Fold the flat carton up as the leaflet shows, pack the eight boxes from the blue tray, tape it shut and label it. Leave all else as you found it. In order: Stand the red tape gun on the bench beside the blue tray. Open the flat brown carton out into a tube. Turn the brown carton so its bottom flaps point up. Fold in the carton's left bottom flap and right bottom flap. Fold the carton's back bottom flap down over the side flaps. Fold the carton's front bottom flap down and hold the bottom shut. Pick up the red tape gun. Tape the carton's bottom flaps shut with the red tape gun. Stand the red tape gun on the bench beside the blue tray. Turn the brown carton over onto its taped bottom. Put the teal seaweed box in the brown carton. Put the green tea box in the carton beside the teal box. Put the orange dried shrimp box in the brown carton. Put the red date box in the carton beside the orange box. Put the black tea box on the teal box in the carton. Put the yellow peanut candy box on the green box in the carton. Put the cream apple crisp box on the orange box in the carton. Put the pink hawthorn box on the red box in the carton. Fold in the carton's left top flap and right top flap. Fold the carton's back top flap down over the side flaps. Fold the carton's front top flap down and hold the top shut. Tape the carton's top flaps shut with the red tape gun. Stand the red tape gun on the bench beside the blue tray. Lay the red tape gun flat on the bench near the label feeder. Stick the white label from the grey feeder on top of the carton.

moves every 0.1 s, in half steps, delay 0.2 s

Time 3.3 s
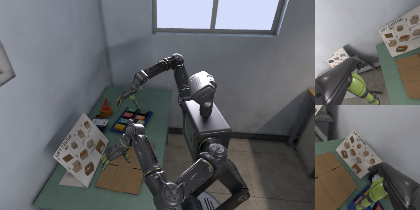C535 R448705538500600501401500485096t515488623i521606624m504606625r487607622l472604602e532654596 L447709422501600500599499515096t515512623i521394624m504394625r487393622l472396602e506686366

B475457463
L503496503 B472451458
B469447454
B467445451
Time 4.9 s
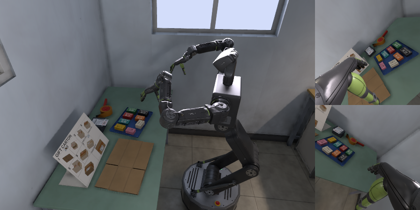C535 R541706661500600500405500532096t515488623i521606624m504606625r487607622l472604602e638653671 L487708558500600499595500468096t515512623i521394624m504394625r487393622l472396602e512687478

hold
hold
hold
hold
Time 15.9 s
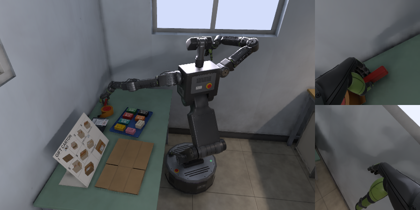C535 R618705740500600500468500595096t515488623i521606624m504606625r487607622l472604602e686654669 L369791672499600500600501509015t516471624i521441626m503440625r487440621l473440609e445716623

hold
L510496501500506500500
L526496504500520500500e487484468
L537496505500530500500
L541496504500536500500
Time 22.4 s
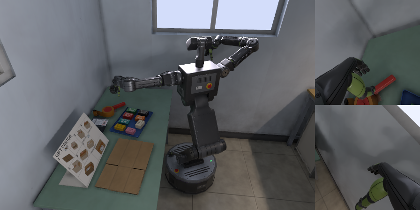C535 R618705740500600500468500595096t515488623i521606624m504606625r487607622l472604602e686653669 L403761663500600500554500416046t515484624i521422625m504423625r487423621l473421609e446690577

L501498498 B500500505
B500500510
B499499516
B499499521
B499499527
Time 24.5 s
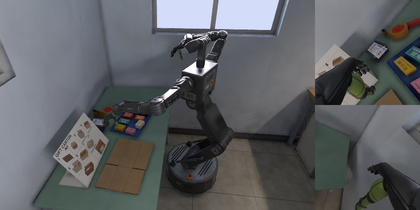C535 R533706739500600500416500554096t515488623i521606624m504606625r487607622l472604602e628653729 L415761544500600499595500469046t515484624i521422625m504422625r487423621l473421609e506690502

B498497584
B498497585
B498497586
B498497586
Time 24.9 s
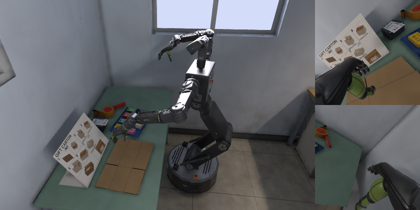C535 R505705724500600500405500531096t515488623i521606624m504606625r487607622l472604602e598653738 L439761506500600500600500494046t515484624i521422625m504423625r487423621l473421609e538690488

B498496585
B498496585
B498497584
B499497583
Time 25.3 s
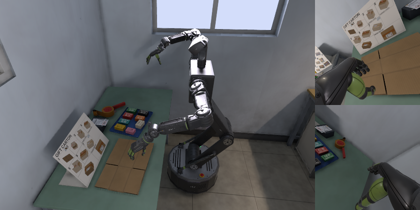C535 R481705702500600501400500505096t515488623i521606624m504606625r487607622l472604602e567653740 L474761474500600500598500520046t515484624i521422625m504422625r487423621l473421609e574690483

B499497581
B498497580
B498497577
B498497574
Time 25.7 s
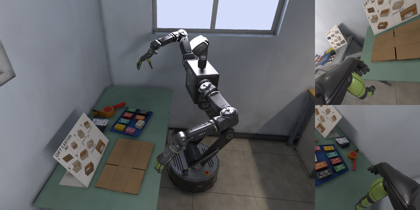C535 R463705675500600500402500480096t515488623i521606624m504606625r487607622l472604602e538653733 L514761453500600500590500544046t515484624i521422625m504422625r487423621l473421609e608690486

B498497572
B498498569
B499498566
B499498562
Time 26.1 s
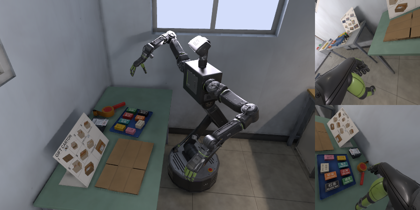C535 R454705648500600500409500458096t515488623i521606624m504606625r487607622l472604602e514653722 L553761443500600500578500563046t515484624i521422625m504423625r487423621l473421609e637690497

B499497558
B499498554
B499498550
B499498545
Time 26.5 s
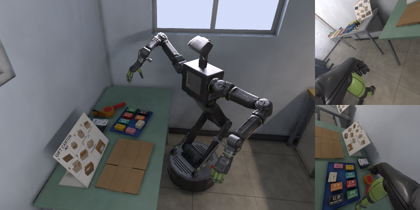C535 R451705625500600500418500442096t515488623i521606624m504606625r487607622l472604602e497653709 L586761441500600500565500576046t515484624i521422625m504423625r487423621l473421609e658690509

B499499540
B499499536
B499499531
B499499525
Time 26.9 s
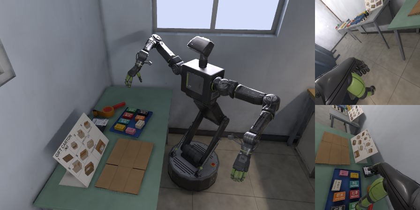C535 R451705608500600500427500432096t515488623i521606624m504606625r487607622l472604602e486653698 L610761444500600500554500584046t515484624i521422625m504423625r487423621l473421609e672690521

B499499520
B500499515
B500500510
hold
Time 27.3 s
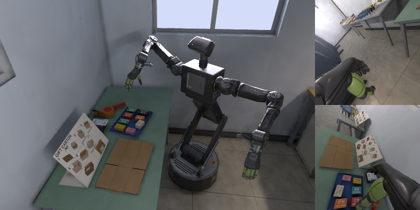C535 R452705599500600500432500427096t515488623i521606624m504606625r487607622l472604602e481653692 L623761447500600500547500588046t515484624i521422625m504423625r487423621l473421609e678690527

hold
hold
hold
R462492523505494507500t500503501i500497501m500496500r500497500l500498501
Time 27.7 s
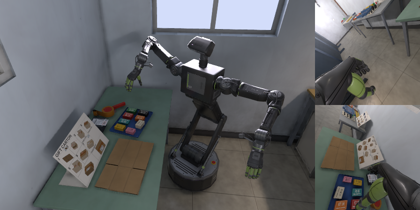C535 R453705597500600500433500426096t515488623i521606624m504606625r487607622l472604602e481653692 L625761448500600500546500589046t515484624i521422625m504423625r487423621l473421609e679690528

R428486544511486515500t500512501i500488501m500488500r500488500l500491505
R415490557514482514500m500488500r500488500l500492504
R417494561514482514500t500513500i500488500m500488500r500489500l500493503
R422500565517482514500t500511500i500490500m500488500r500488500l501489503
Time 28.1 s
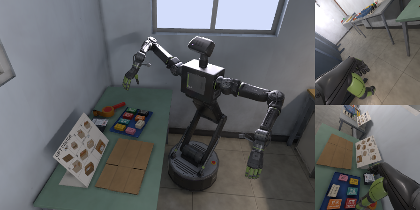C535 R443704604493600505438500421088t515495625i521597626m504599625r488599622l472600605e480659695 L625761448500600500546500589046t515484624i521422625m504423625r487423621l473421609e679690528

R425504567518480513500t500512500i500488500m500488500r500488500l500487502
R430512570519478508500t500514500i500489500m500488500r500488500l500488501
R434520572519476508500t500501500i500501500m500500499r500495500l500497499
R436526572519474506500t501512499i500495500m500497500r500495500l500499499
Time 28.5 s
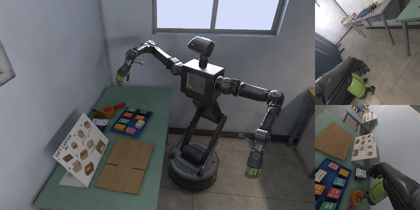C535 R426704619483597516450505414060t515509624i521584626m504584625r488585622l473583611e478668699 L625761448501600500546500589046t515484624i521422625m504423625r487423621l473421609e679690528

R441532573520472504500t500502500i500495500m500496500r500496500l500499499
R448540571519470503500t500503500i500496500m500495501
R454544566517470501500t499500500i500499500m500499500
R462548560516468500500t501517497i500491499m500497499
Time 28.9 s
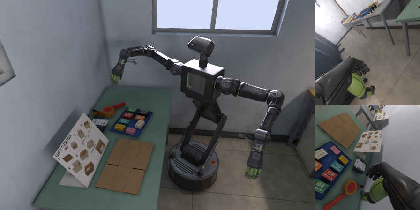C535 R413711635476594525468517407046t515518624i521578626m504579625r488578622l473579609e476679701 L625761448501600500546500589046t515484624i521422625m504422625r487423621l473421609e679690528

R469550555514466496500t500501500i500499500m500499500e496526499
R474554549512466495500t500497500i500500499m500498500e498508499
R481554544511466496500i500504500e498506499
R485554537508466496500e497512497
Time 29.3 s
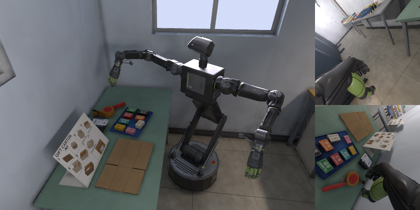C535 R405722648472592528492527404036t515524624i521574625m504577625r488577622l473579609e475685701 L625761448501600500546500589046t515484624i521422625m504423625r487423621l473421609e679690528

R488558532507466495500e492514494
R490554528504466495500e495508493
R493556523502466494500e492496488
R499556517501464496500e487490484
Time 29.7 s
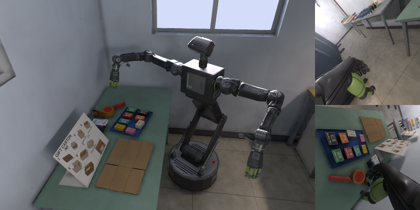C535 R401735656468591525518532407044t515517624i521577625m504576625r488577622l473579609e474687700 L625761448501600500546500589046t515484624i521422625m504423625r487423621l473421609e679690528

R501552514498464496500
R504554511497466495500
R505558507497468495500
R503574503498480496500
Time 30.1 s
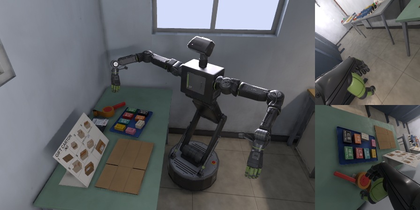C535 R401747659466593516543530415044t515517624i521577625m504576625r488577622l473579609e471685696 L625761448501600500546500589046t515484624i521422625m504423625r487423621l473421609e679690528

R502592501
R503602503
R503596503
R503560503
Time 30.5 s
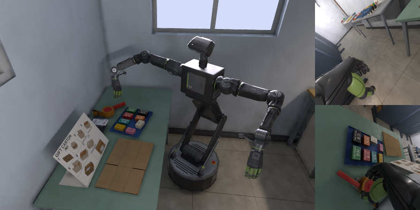C535 R401765659467594511553528420044t515517624i521577625m504576625r488577622l473579609e467686690 L625761448501600500546500589046t515484624i521422625m504422625r487423621l473421609e679690528

hold
R502500501
hold
hold
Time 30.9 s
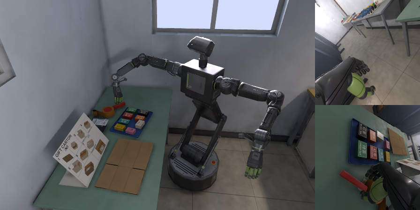C535 R401775659467594511553528420044t515517624i521577625m504576625r488577622l473579609e465688687 L625761448501600500546500589046t515484624i521422625m504422625r487423621l473421609e679690528

hold
hold
R502496501
hold
hold
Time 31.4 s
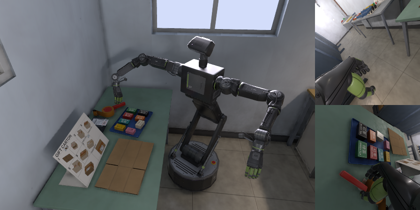C535 R401775659467594511553528420044t515517624i521577625m504576625r488577622l473579609e465688687 L625761448501600500546500589046t515484624i521422625m504422625r487423621l473421609e679690528

R502498501
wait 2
R511480515
R521464525
R527458530
R528458529500498500500
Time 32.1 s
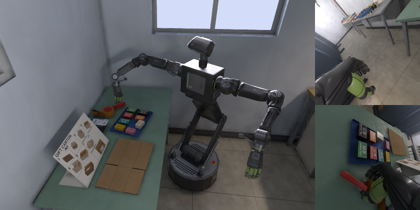C535 R403773661467594511553528420044t515517624i521577625m504576625r488577622l473579609e468689693 L625761448501600500546500589046t515484624i521422625m504422625r487423621l473421609e679690528

R527456530e550606556
R526452535502500501500e542596533
R515466529e524552515
R499492507
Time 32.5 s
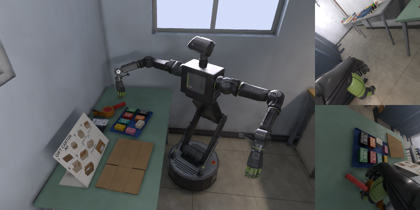C535 R409764668467594510554528420044t515517624i521577625m504576625r488577622l473579609e479708705 L625761448501600500546500589046t515484624i521422625m504423625r487423621l473421609e679690528

R489510491
R485516487
R485518487
R486518486e483470486
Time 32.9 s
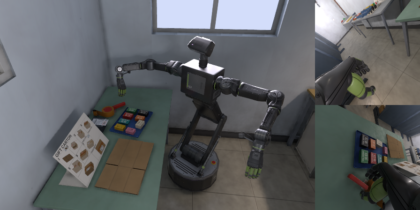C535 R409763669467594511554529421044t515517624i521577625m504576625r488577622l473579609e478707704 L625761448501600500546500589046t515484624i521422625m504422625r487423621l473421609e679690528

R486518486e483480483
R484518491500502500500
R482522490
R480524483
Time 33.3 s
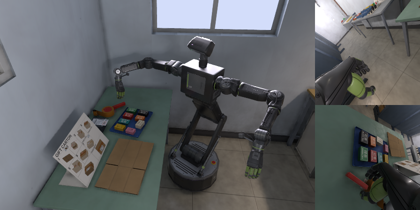C535 R405767666466593511553529421044t515517624i521577625m504576625r488577622l473579609e474704700 L625761448501600500546500589046t515484624i521422625m504422625r487423621l473421609e679690528

R479526482
R479524482e490548460
R485520484e492534467
R492508491e499516483
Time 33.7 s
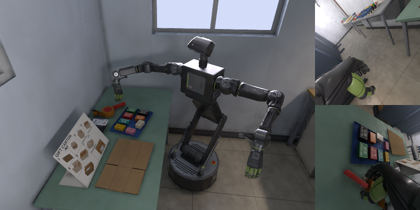C535 R401773663467594511553528420044t515517624i521577625m504576625r488577622l473579609e471715692 L625761448501600500546500589046t515484624i521422625m504422625r487423621l473421609e679690528

hold
hold
hold
R503532500500496503500
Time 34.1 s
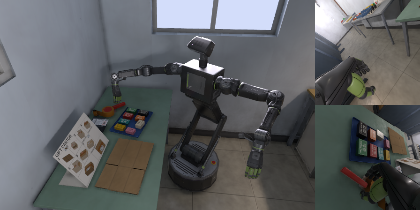C535 R399775661467594511553528420044t515517624i521577625m504576625r488577622l473579609e470717690 L625761448501600500546500589046t515484624i521422625m504423625r487423621l473421609e679690528

R505566497500494503500
R505572497
R502556501
R500530500
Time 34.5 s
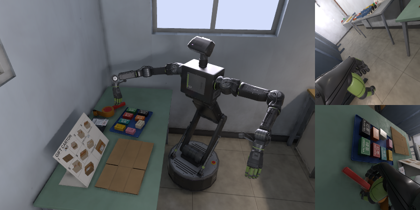C535 R400784660466593511555529422044t515517624i521577625m504576625r488577622l473579609e471722688 L625761448501600500546500589046t515484624i521422625m504422625r487423621l473421609e679690528

hold
hold
hold
Rt500505500i500495500m500495500r500495500l500494500
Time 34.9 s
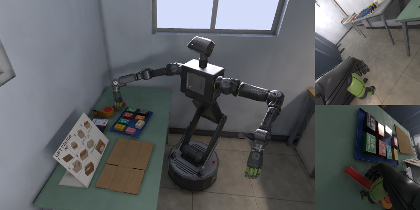C535 R400790660466593511555529422044t515517624i521577625m504576625r488577622l473579609e471724686 L625761448501600500546500589046t515484624i521422625m504423625r487423621l473421609e679690528

R500498503
Rm500495500r500495500l500494500
Rt500504500i500496500m500495500r500495500l500494500
Ri500496500m500495500r500495500
Rt500503500i500496500m500495500r500495500l500495500
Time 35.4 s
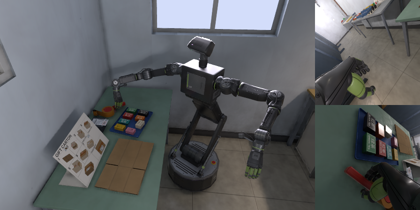C535 R400790661465593511555529422035t515522624i521572625m504571625r488572622l473573609e471724686 L625761448501600500546500589046t515484624i521422625m504422625r487423621l473421609e679690528

Rt500503500i500495500m500495500r500495500l500495500
Rt500503500i500496500m500495500r500495500l500495500
Rt500504500i500496500m500500499r500495500l500496500
Rt500504500i500495500m500501500r500495500l500496500
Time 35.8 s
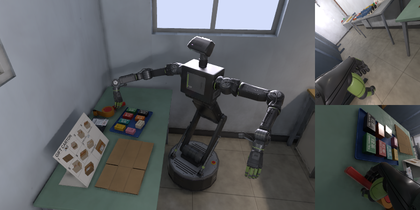C535 R400790661466593511555529422026t515525624i521567625m504566626r488565622l473566609e471724686 L625761448501600500546500589046t515484624i521422625m504422625r487423621l473421609e679690528

Rt500499500r500495500l500496500
Rt500507499i500497499m500498500r500498499l500499500
Rt502525492i499489496m500493498r500496498
Rt505542481i499481492m500489495r500495498
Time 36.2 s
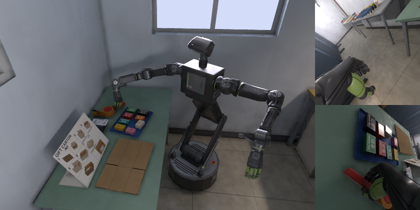C535 R400790661466593511555529422023t515526624i521562625m504565625r487561622l472561609e471724686 L625761448501600500546500589046t515484624i521422625m504423625r487423621l473421609e679690528

Rt506544477i499477490m500489495r501494498
Rt505543477i499475489m501488495r501493498l500498500
R500498500
hold
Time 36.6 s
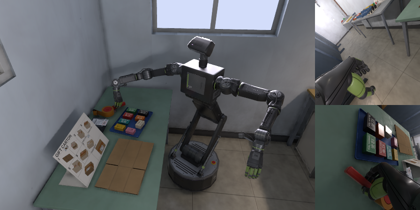C535 R400790661466593510555529422017t516531624i522563625m504563624r488561622l472562609e471724686 L625761448501600500546500589046t515484624i521422625m504422625r487423621l473421609e679690528

Rm500490496
R502500501
hold
hold
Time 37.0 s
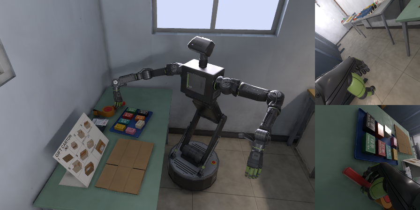C535 R400789661465593510555529421016t518529624i530560625m505561624r488560622l472560609e471724686 L625761448501600500546500589046t515484624i521422625m504423625r487423621l473421609e679690528

Rt503544476i489476489r501493497
hold
R504498501501500498500
R520486504505514494500
R538474511511528491500
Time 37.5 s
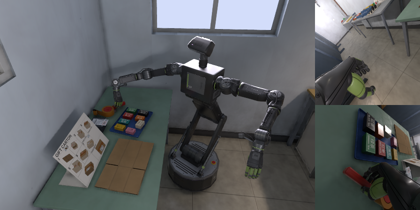C535 R400790661466593510555529421017t517530624i525562625m504561624r488560621l472560609e471724687 L625761448501600500546500589046t515484624i521422625m504423625r487423621l473421609e679690528

R548466515512532489500
R549464513510532488500t504542477i495472487
R546464510510534485500
R542466509510534485500
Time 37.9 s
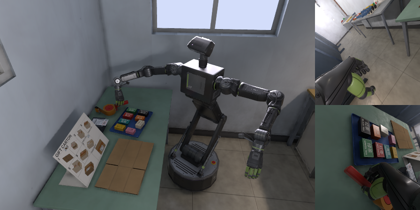C535 R408785663476594523541531415016t517531624i525563626m504562625r488561622l472560609e475716697 L625761448501600500546500589046t515484624i521422625m504423625r487423621l473421609e679690528

R539468507509534487500t505541478i499473488m501488495
R537470503507534485500
R534470503509534484500
R532470506509534484500
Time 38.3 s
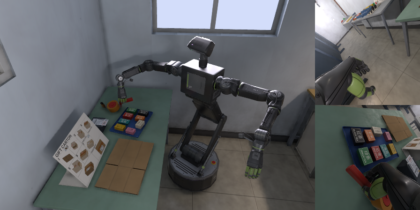C535 R418778665494594534522535409016t515532623i519563625m504562625r488560621l472560609e476706703 L625761448501600500546500589046t515484624i521422625m504423625r487423621l473421609e679690528

R530470505506534484500
R527470502506534484500
R526472504506534484500
R524474502506532484500
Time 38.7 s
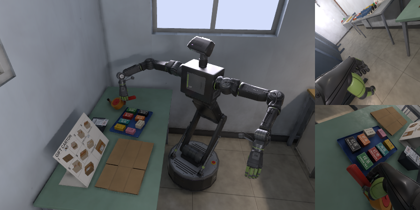C535 R426772666515591538504538407016t516532623i518563625m505562625r488560621l472560609e479707705 L625761448501600500546500589046t515484624i521422625m504422625r487423621l473421609e679690528

R523476501504532483500
R518474500503534484500
R517476501503534484500e506504505
R517478501503530484500e506502505
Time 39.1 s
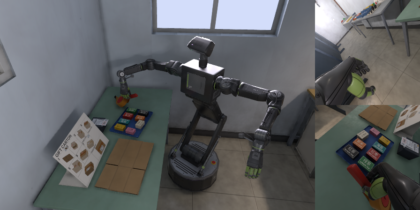C535 R431767666536586535486542410016t515532623i518563625m505563625r488560621l472560609e480709706 L625761448501600500546500589046t515484624i521422625m504423625r487423621l473421609e679690528

R510484501501518490500t505539479m500487494r500494498e505500504
hold
R500496500502502501500
hold
